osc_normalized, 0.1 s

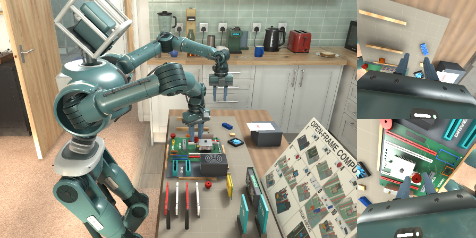R 430 8 91, 1 0 -100, -82 -57 -1, 33. L 554 268 167, 1 0 -100, 100 0 1, 38. Base. Camera 376 -1080 683, -2 91 -42, 100 2 0

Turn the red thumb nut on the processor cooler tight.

[0.003, 0.004, -0.005, -0.003, 0.001, 0.317, 0.43, 0.000, 0.000, 0.000, 0.000, 0.000, 0.000, 0.32, 0.000, 0.000, 0.000]
